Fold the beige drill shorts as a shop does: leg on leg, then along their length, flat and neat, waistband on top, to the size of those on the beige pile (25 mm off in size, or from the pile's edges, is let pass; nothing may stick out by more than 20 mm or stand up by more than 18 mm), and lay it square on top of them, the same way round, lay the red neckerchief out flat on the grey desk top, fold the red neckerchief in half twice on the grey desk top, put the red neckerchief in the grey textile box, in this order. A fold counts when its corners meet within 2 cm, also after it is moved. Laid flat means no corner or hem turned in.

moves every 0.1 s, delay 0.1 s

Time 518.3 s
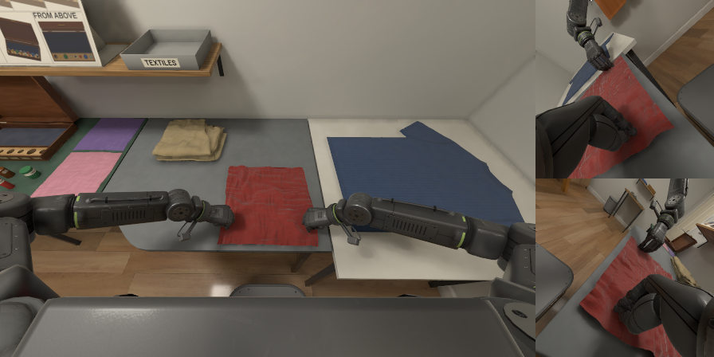C555 R540656305500600505401499513000t512540599i521543606m503539604r490542602l477544592e620582265 L466657308500600505401500489000t512457600i521462604m503461605r489459602l477457592e388573276 E500554

R500504499t498501500i499496498m500497500r500496500l500496500 L500504499i498515492e502499504
R500500499t500513495i498489495m501494498 L500499499t504479487i501515492e500500500
Rt502523488i497483492m501491496 Li500515491
Rt503524487m501491495 Lt505479487
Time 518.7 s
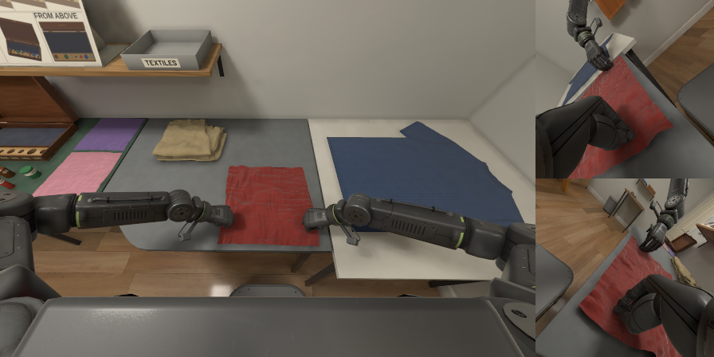C554 R540657305500600505401499513000t513541599i522539604m504538605r489539602l476541592e619583265 L466657308500600505401501489000t511454599i516464603m503461605r489462602l477460592e388573277 E500554

Ri496487493 Lm501511494
R500499499i499483491 L500500499
Li499514492
Ri499483491 Lt505479487i498514492
Rt506520488
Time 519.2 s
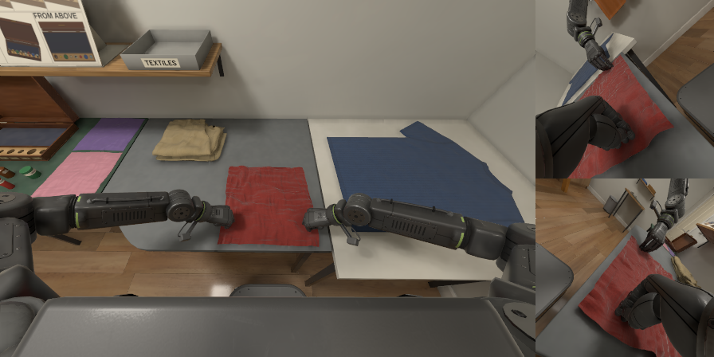C555 R540657305500600505401499513000t511546599i517539604m503539606r490538602l477540592e619583265 L466657308500600505401500489000t511453599i517464603m503461606r489462602l477460592e388573276 E500554

hold
hold
Ri498482490
R500501500
L500501499
R500502499
hold
R500501499
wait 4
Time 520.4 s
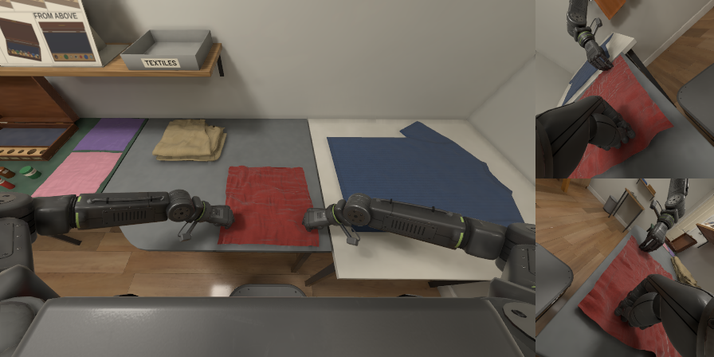C555 R540657305500600505401499513000t511547600i518539604m503539605r490538602l477540592e619583265 L466657308500600505401501489000t512452600i518463603m503461606r489462602l477460592e388573277 E500554

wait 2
L499501499
R497501496 L496501496
R495501494 L494501494
R493501492 L492502492
R492501492 L492502491
R492501492 L491501491
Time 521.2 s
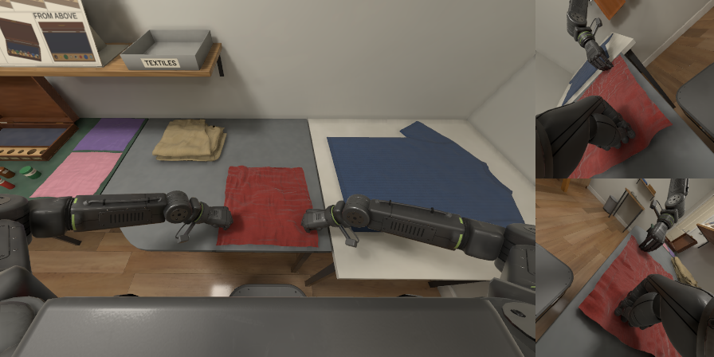C555 R539657304500600505401499513000t511547600i518539604m503539605r490538602l477540592e619583265 L465657306500600505401501489000t512452600i518463603m503461606r489462602l477460592e386573275 E500554

R492501492 L491502491
R492501492 L491502491
R491501492 L492502490
R491502492 L492502490
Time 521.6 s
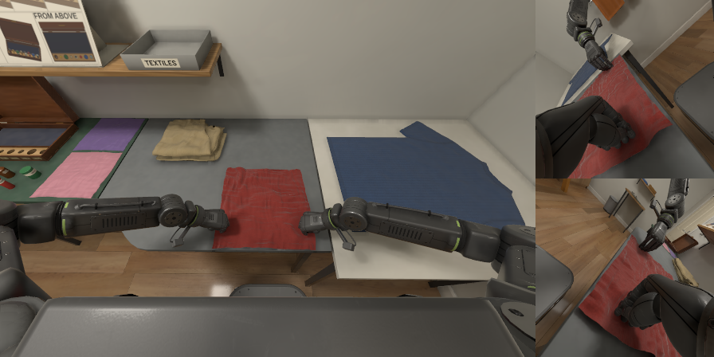C555 R536657301500600505401499513000t511547600i518539604m503539605r490538602l477540592e619584265 L462657304500600505401501489000t512452600i518463603m503461605r489462602l477460592e385572272 E500554

R492501492 L491502491
R492501492 L491502491
R492501492 L491502491
R492502492 L491502491
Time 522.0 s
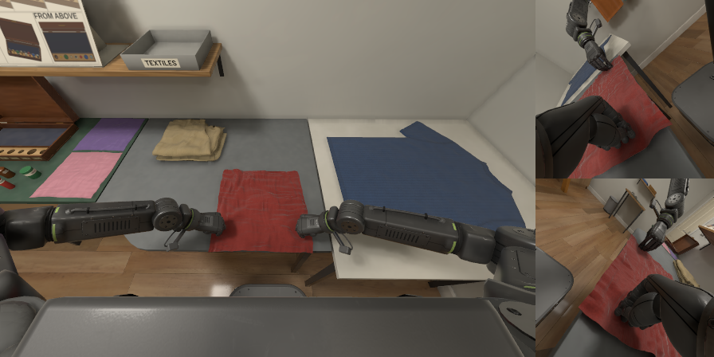C554 R533657299500600505401499513000t511547600i518539604m503538605r490538602l477540592e617586265 L459657301500600505401501489000t512452600i518463603m503461605r489462602l477460592e382571268 E500554

R492502492 L492502491
R492501492 L492502491
R492501492 L492502491
R492501492i498483491 L491502491
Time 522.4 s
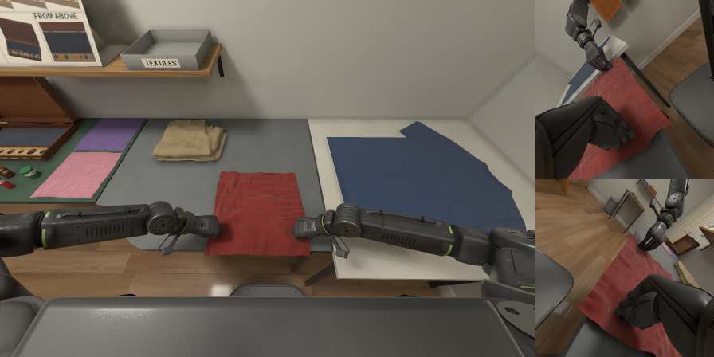C554 R530657297500600505401499513000t511547600i518539604m503538605r490538602l477540592e617588265 L456657299500600505401501489000t512452600i518464603m503461605r489462602l477460592e381570266 E500554

R492501492 L491501491
R492502492 L491502491
R492502492 L492502491
R492501492 L492502490
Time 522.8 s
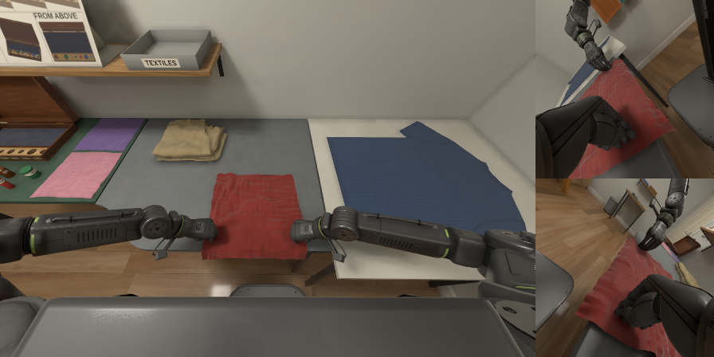C554 R528657294500600505401499513000t511546600i518539604m503538605r490538602l477540592e616590265 L453657296500600505401501489000t512452600i518464603m503461605r489462602l477460592e379568262 E500554

R493501493 L493502491
L495502494
hold
hold
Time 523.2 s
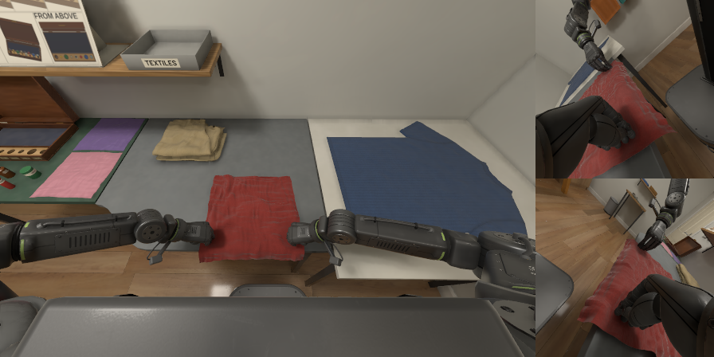C554 R525657293500600505401499513000t511547600i518539604m503538605r490538602l477540592e615591265 L451657293500600505401501489000t512452600i518464603m503461605r489462602l477460592e378568260 E500554

hold
hold
hold
hold
hold
hold
hold
hold
hold
hold
hold
Lt505480486
hold
hold
hold
hold
hold
Lt505480487
hold
hold
hold
hold
hold
Lt505480486
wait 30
R502488500 L500488500
R504475502 L502475501
R511468505 L506468504
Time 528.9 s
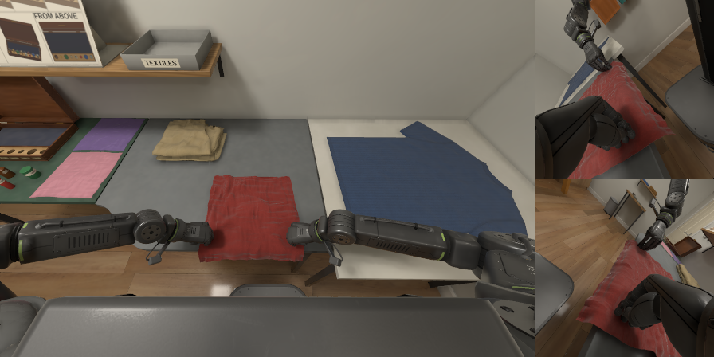C555 R526656292500600505401499513000t511547600i518539604m503539606r490538602l477540592e615591265 L451656293500600505401500489000t512452600i518464603m503461606r489462602l477460592e378567260 E500554

R520471507 L509471506
R532477510 L514477511
R538483512t503504498i499494497m501498497r500504500l500504500 L516483513
R530490510t502500501i500497497m501499498 L513490510t501512505i500495501m500497499r500496500l500496500
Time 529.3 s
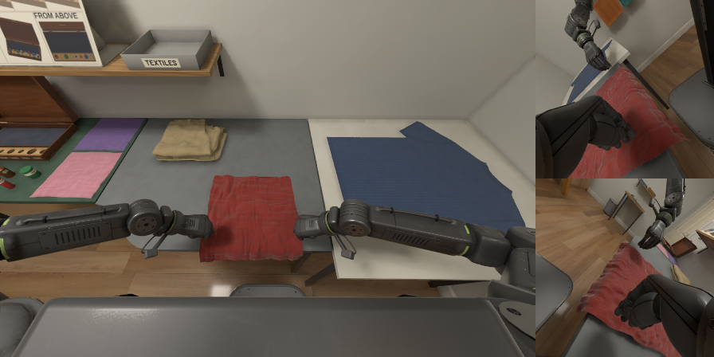C554 R534645296500600505401499513000t511547600i518539604m503539606r490538602l477540592e622580262 L454645296500600505401500489000t512452599i518464603m503461606r489462602l477460592e378564260 E500554

Rt501499502i500497498 Lt500513506i501494501
Rt500493503i501499499m500500499 Lt501506504i501498499m500500498
Rt499492503i500500501m500499500 Lt500508504i501498500m500500499
Rt499492502i500499500 Lt499508503i501499500
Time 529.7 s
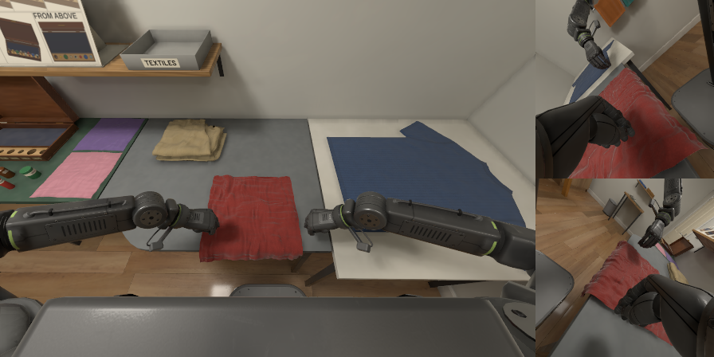C555 R539644298500600505401499513000t512547600i519541604m503542605r490542602l477543592e624577260 L457644298500600505401500489000t512452601i519461603m503458605r489458602l477456592e378565261 E500554

Ri500499500 Li501499501
Rt498493502
R501500499 Lm500502500
R501501498i501500500 Lt498508503
Rt498493501 Li501499501m500501500
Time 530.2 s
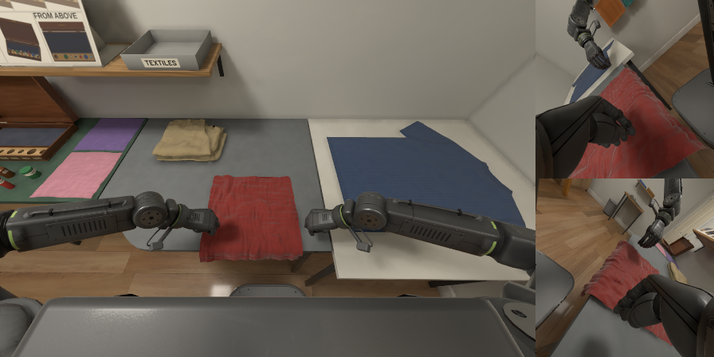C555 R539644298500600505401499513000t512544600i520541605m503541606r490542602l477543592e624577260 L457644298500600505401500489000t512453601i520460604m503458605r489458602l477456592e378565261 E500554

Lt498509502
Rt497493502
Rt497494502i500501501 Lt497509502
Lt497507502m501500499
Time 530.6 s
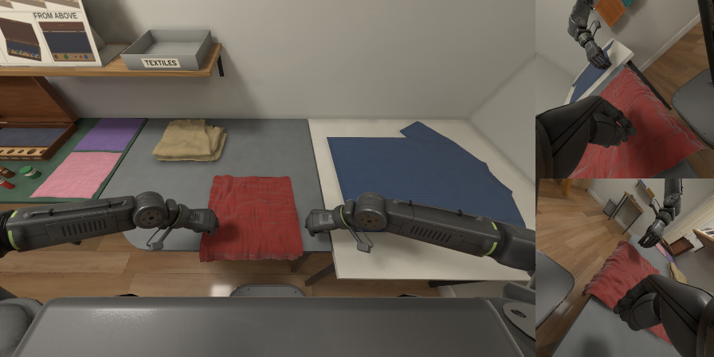C555 R539644297500600505401499513000t512543599i521540605m503540605r490542602l477543592e624577260 L457644298500600505401500489000t512454601i520461604m502459606r489458602l477456592e378565261 E500554

Ri501501501 Lt497506502m501500499
Li501499501
Rt496494502 B496502500
B486507500
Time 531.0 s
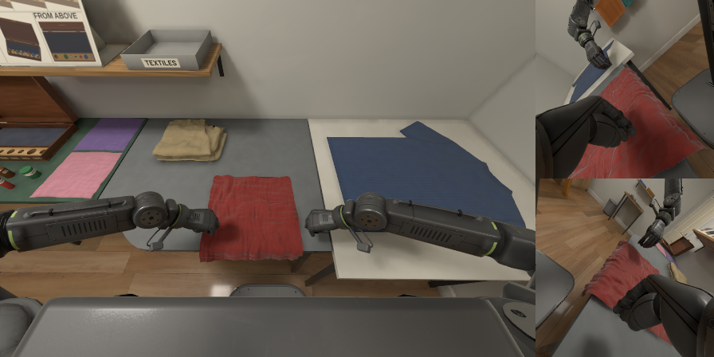C555 R539644297500600505401499513000t512543599i521540605m503540605r490542602l477543592e624577260 L457644298500600505401500489000t512454601i521460604m503458605r489458602l477456592e378565261 E500554

Ri501502501 Lt496508503i501499501 B472514499
B459520499
R497497495500500499500 B452523499
Lt496508502 B452523499
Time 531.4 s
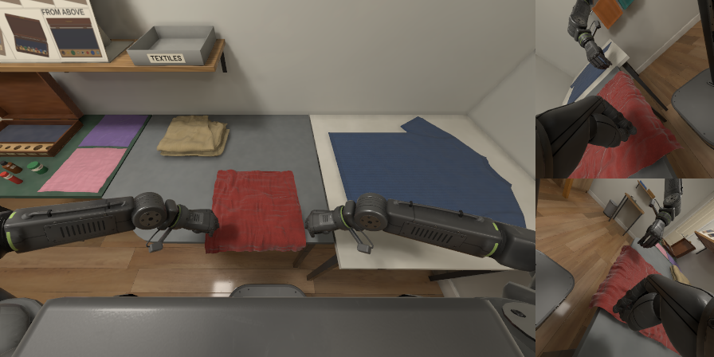C555 R539644296499600505401499513000t512543599i522541605m503540605r490542602l477543592e623577258 L456644297500600505401500489000t512455601i522460605m503459605r489458602l477456592e377564259 E500554

Rt496494501 B458520499
B469515500
Rm500501500 Lt496506501 B484508500
hold
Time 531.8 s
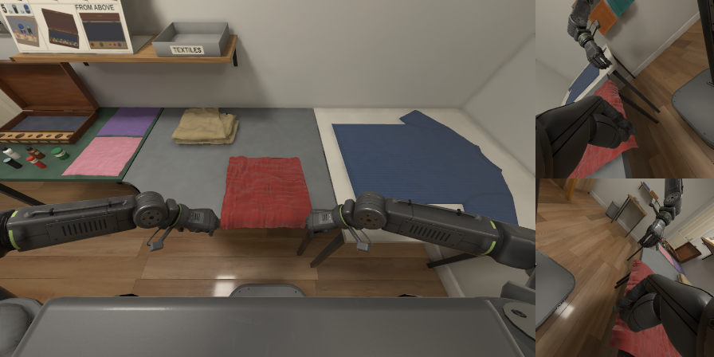C554 R540644298501600505401500513000t512542599i522541605m503539605r490542602l477543592e624577261 L457644299500600505401501489000t512456601i522460605m503459605r489458602l477456592e379565263 E500554

Lt495505501i501499500
R502501502
hold
L499498497500500500500
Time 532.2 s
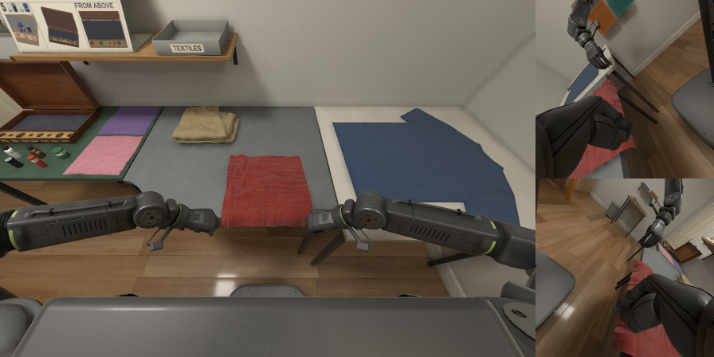C555 R539644297500600504401500513000t512542599i522541605m503539605r490542602l477543592e623577259 L457644298500600505401500489000t512456600i522461605m503459605r489458602l477456592e378565261 E500554

Rm500501500
Lt495505502m499500500
hold
L500500499
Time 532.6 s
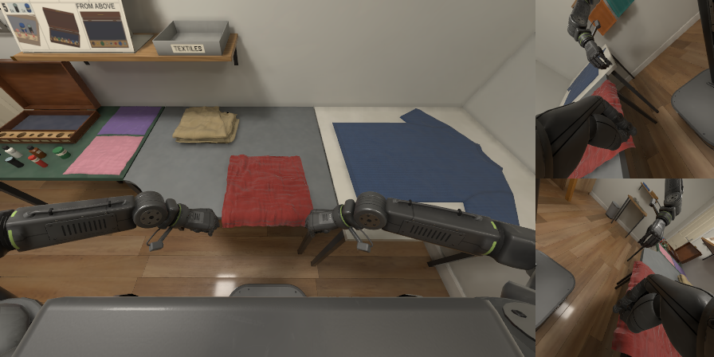C554 R540644297500600504401500513000t512542599i522541605m503539604r490542602l477543592e624577260 L457644298500600504401500489000t512456601i522461604m503459605r489458602l477456592e378565262 E500554

hold
Lt496505502
hold
Li502497501
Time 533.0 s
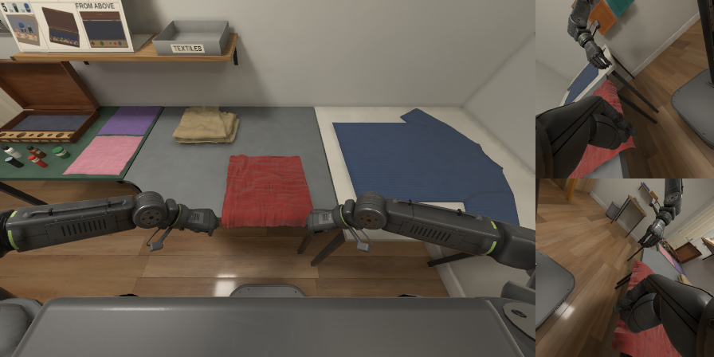C555 R540644297500600504401500513000t512542599i522541605m503539604r490542602l477543592e624577260 L457644298500600504401500489000t511457601i522461604m502459605r489458602l477456592e378565261 E500554

Rt495494502 Lt496506502m500499501
hold
Li501498500
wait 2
Li501498500
R500499499501501501500t495492502i501503501m500503501r500502501l500502500 L500499499501499499500t495508503i501496501m500497501r500498500l499499500
R501498499503504504500t495480504i503513503m499511502r499513503l498511502 L501498499503496496500t495520504i502486503m499487502r500490502l497490502
R502497498505507507500t495467504i502530503m498533503r499528502l498525501 L501497498505493493500t495536504i502470503m498470503r499475502l498473501
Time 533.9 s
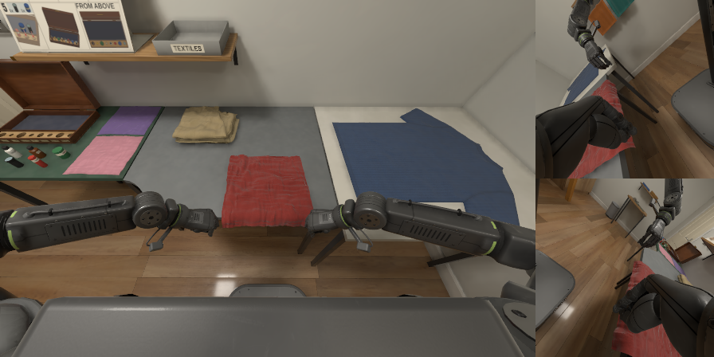C555 R539644297500600504401499513000t512542599i522541605m503539604r490543602l477544592e624577260 L457644298500600505401501489000t511457602i522460605m502459605r489457602l477456592e378565261 E500554

R503497498506509510500t495460503i501532501m499533502r500529500l500530498 L501497498506491490500t495538502i502466501m500467500r500468500l500470499
R503497498507510511500t500473500i499523499m501521499r501519498l501521497 L501497498507490489500t500527498i498473498m501480498l503481497
R503497499507511512500t502486499i499514498m502512497r501509498l501512497 L501497499507489489500t502513498i498484497m502488497l501489497
R503497499508511512500t502496500i497508498m501506498r500506498l502505498 L501497499508489488500t503505499i498490497r500495499l501494498
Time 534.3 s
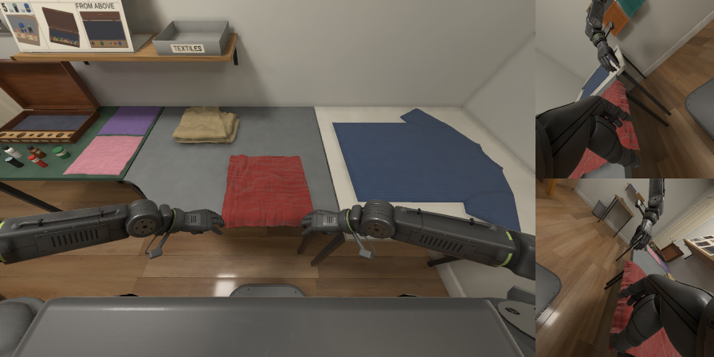C554 R540643297489599513404486524060t508501603i523574608m503573606r489574603l475576591e627574253 L457643298511599513403514478059t507498605i522426608m502426606r489424603l477425592e376564255 E500554

R503497499508511512500t502499500i497505498l501503499 L502497499508488488500t503502500i497496499
R503497498508511511500t502500501i497504498 L502497498508489488500
R502497497506509510500i498503498r500501500 L503497497506491489500t502500500
R502497497505507508500i499503498 L502497497505493491500i499501499
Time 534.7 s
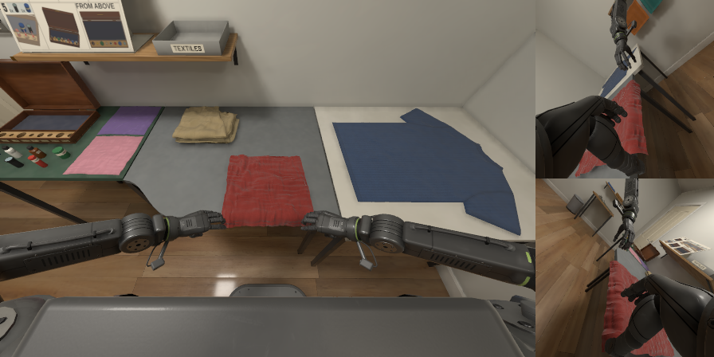C555 R541642298479595523410472533066t510499603i520577608m503578605r489579602l476580590e628573248 L458642299521595523409528468068t510501604i519420606m503421605r489421602l477420590e375565250 E500554

R501498499505506507500i499503498 L502498498504494493500
R501498499505506507500t501501500i500503498 L501499498505494494500t501500500
R501498499506508509500i500503498 L501498499506492492500
R501498498507510511500t501501501i499503498 L500498498507490490500t501500500i499500500
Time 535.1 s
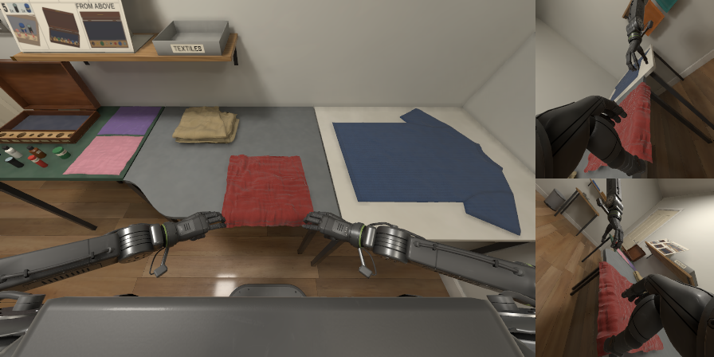C554 R541641298472591530416461538065t511499604i518576608m503578605r489579602l476580590e628576240 L460641298529591530415539463067t511500604i519421605m503421605r489421602l477420590e375571242 E500554

R502498497508512512500i499503498 L499498498508488488500
R504497497508513513500i500504498 L499498498509486486500
R505497498509514514500i500504498 L500497498509485486500e525536445
R505498498510514514500i500504498 L501497498509485486500
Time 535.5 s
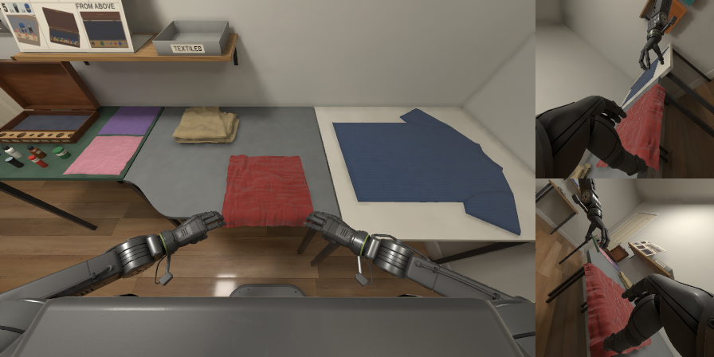C554 R541640298464583542428446545064t512500605i517576608m503578605r489579602l476580590e624585225 L460640298536583542427553457067t512500604i518421605m503421605r489421602l477420590e379580227 E500554

R504498498510515514500i500504498e463530447 L502498497509486486500
R503498498509514514500i500503498e460528451 L503498498510486486500
R502498498509514514500i501503498 L503497498510486486500
R502497498509513514500i501503498 L503497498509486486500
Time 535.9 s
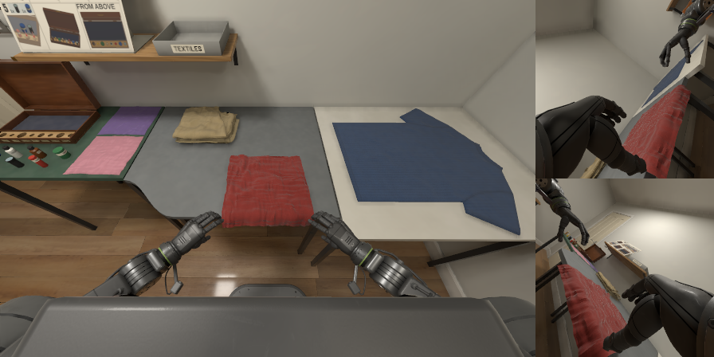C554 R542638298459569559450428548064t512500605i517576608m503578605r489579602l476580590e609597203 L461638299542569559449572453067t512500604i518421605m503421605r489421602l477420590e392594207 E500554

R502498499509513514500i500504498 L503497499509487486500
R502498499509513513500i500504498 L504498499508487486500
R501498500508513513500i500504498 L504498499508488487500
R501498500508512513500i500504498 L504498499508488487500
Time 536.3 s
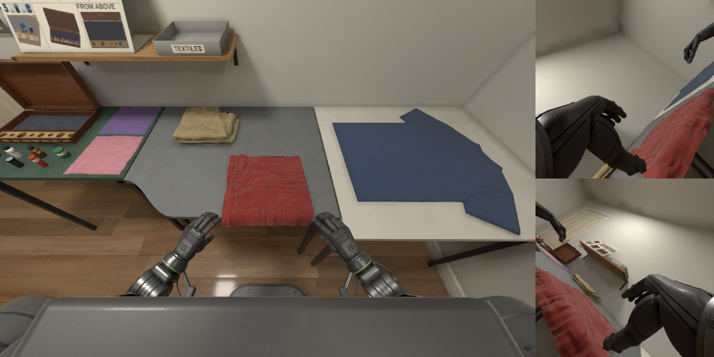C554 R543637298459556571468417546064t512500605i517576608m503578605r489579602l476580590e597602195 L462637298542556571467583454067t512500604i518421605m503421605r489421602l477420590e402600199 E500554

R500498500507511512500i500504498 L503498500508489488500
R500498500507511511500i500504498 L503498500507489488500
R501498500507510510500i500503498 L503499500506490489500
R501498500507509510500i501503498 L503498500506491490500
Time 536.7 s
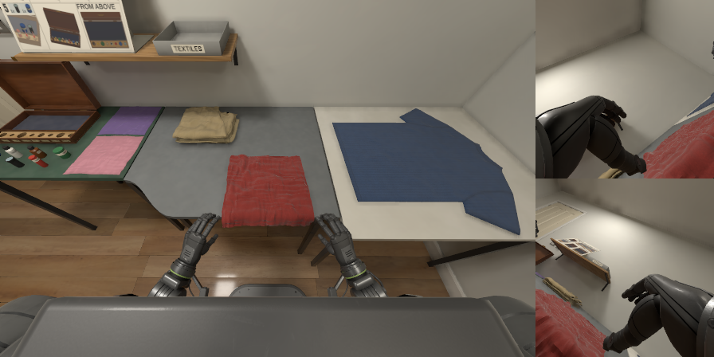C554 R543636298462543582487410542064t512500605i517576608m503578605r489579602l476580590e584607190 L463636299539543582487590459067t512500604i518421605m503421605r489421602l477420590e414606194 E500554

R501499500505507508500i501503498 L503499500505493493500
R500499500i500504498 L502499500503496496500
Ri500504498
Ri500504498
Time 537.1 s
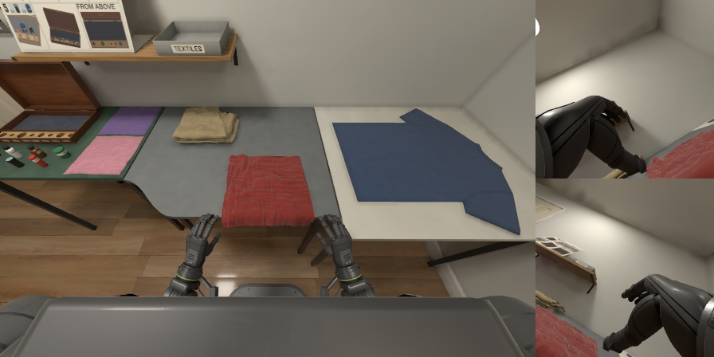C554 R544635298466534588500407536064t512500605i517576608m503578605r489579602l476580590e576609188 L464635299534534587500593464067t512500604i518421605m503421605r489421602l477420590e422609192 E500554

Ri500504498
Ri500504498
Ri500503498
Ri500503498
R500500502i500503498 L500501501
Ri501504498
Ri501504498
Ri500504498 L500500501
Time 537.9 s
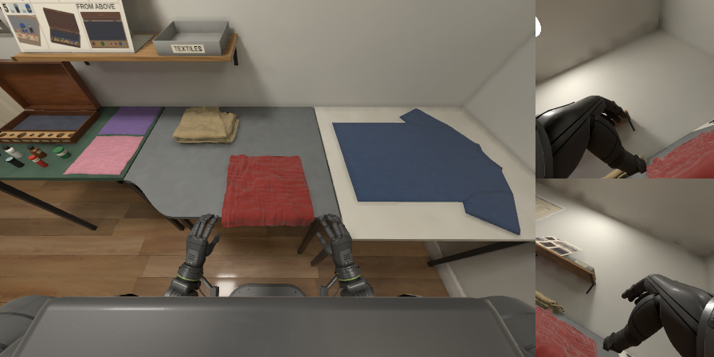C554 R544635298466534588500407536064t512500605i517576608m503578605r489579602l476580590e576610189 L464635299535534587500593464067t512500604i518421605m503421605r489421602l477420590e422609192 E500554

Ri500504498
Ri500504498
Ri500504498
R500505500i500503498e503504501 L500505500e498504501
R500512500i500503498e503512501 L500512500e498512501
R500521500i500503498e502521501 L500521501e499521501
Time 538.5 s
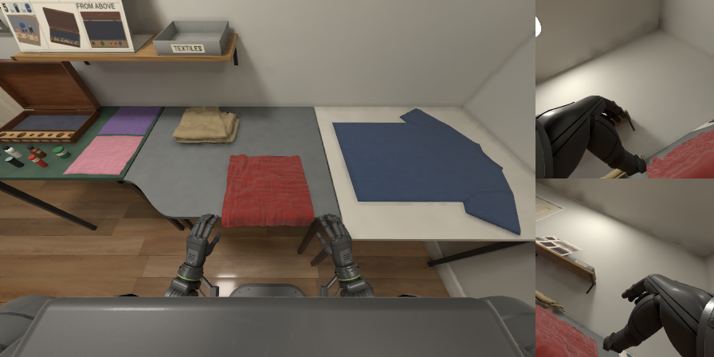C554 R544635298466534588500407536064t512500605i517576608m503578605r489579602l476580590e576609189 L464635299535534587500593464067t512500604i518421605m503421605r489421602l477420590e422609193 E500554

R500528501i501504498e500526501 L500528501e500527501
R500531501i501504498e500528502 L500531501e501528502
R500530500i500504498e499527502 L500530500e500527502
R500527500i500504498e500525500 L500527500e500525500
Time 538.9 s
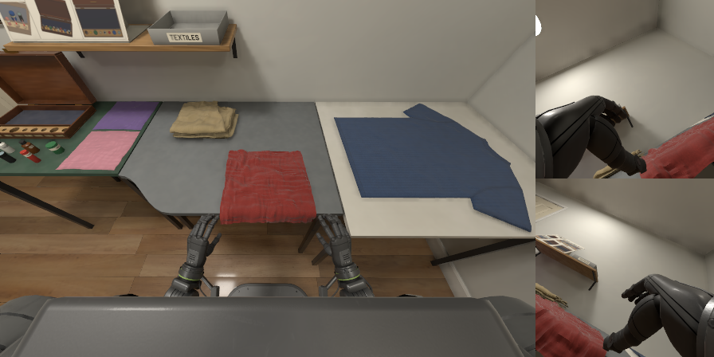C554 R544636299466534588500407536064t512500605i518576608m503578605r489579602l476580590e577609189 L464636299535534588500593464067t512500604i518421605m503421605r489421602l477420590e421608193 E500554

R500525500i500504498e500525500 L500525500e500525500
R500525500i500503498e500525500 L500525500e500525500
R500524500i500503498e500525500 L500524500e500525500
R500522500i500503498e500524499 L500522500e500524499
